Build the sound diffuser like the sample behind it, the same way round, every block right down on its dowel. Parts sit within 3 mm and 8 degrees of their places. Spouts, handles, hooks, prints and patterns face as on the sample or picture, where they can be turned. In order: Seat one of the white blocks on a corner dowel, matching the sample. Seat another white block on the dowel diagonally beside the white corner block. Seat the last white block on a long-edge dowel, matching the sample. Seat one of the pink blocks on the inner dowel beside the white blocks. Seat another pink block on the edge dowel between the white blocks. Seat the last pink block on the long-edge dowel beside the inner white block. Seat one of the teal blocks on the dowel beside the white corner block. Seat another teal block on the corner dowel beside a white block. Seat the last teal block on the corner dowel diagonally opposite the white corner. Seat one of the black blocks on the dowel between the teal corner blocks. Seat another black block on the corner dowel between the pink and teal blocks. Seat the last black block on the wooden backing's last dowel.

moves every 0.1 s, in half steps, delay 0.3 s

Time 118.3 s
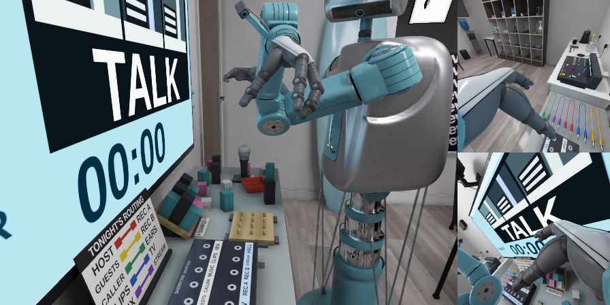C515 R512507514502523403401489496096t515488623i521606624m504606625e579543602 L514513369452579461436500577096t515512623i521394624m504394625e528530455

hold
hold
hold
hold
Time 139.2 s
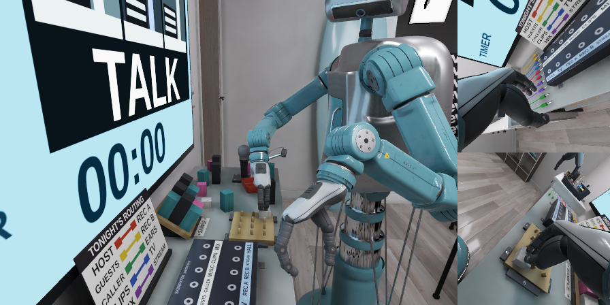C515 R525605469503600501488501401005t515537624i521557625m504557625e549547559 L531579359510594467596500527058t515490624i521417625m504416625e613564389

hold
R503508508502500499500t499494500i500508500m499508501
R500478503500500500500t499486500i500515500m499515501
R494456499500500503500t500479499i500522499m499521500e487478510
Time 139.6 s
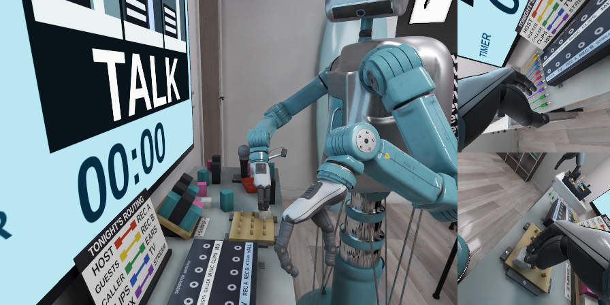C515 R525605469503600502488502401005t515537624i521556625m504556625e549547559 L531579359510594467596500527058t515490624i521417625m504416625e613564389

R488444504499498506500t500482500i500518500m500519500e483468510
R466450521500496510500t500486500i500513500m501514499
R439456536500494513500i500506501m501507500
R421468547501492514500m500502500
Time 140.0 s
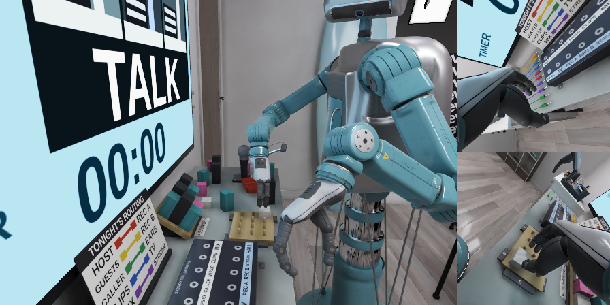C515 R525600470502600502488502401039t515521624i521575625m503574625e548545560 L531579359510594467596500527058t515490624i521417625m504416625e613564389

R408480554500492517500
R404492555500492520500
R402498556500492520500
R404506555500492520500
